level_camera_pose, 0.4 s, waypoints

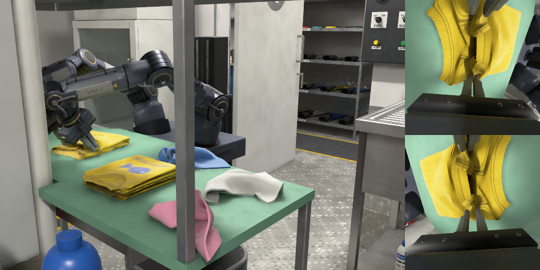R -459 374 1359, 28 87 40, -51 49 -71, 14. L -351 376 1281, 34 82 47, 47 -58 67, 4. Base. Camera 1267, 0 26 97, 100 0 0
R385594590528587540449549429014 L412594570534582547547442567004 B500500500

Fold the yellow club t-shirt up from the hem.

R387591592528587540449549429045 L414591573534582547547443567042
